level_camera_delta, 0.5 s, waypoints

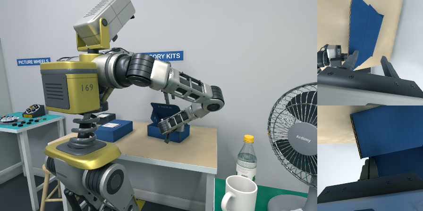R 133 316 1010, 50 22 84, -86 1 51, 2. L 72 169 1074, 15 96 22, 52 -27 81, 66. Base. Camera 415, 0 19 98, 100 1 0

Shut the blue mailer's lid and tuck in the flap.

R500500500501500500498 L489550483501500499500 B500500500
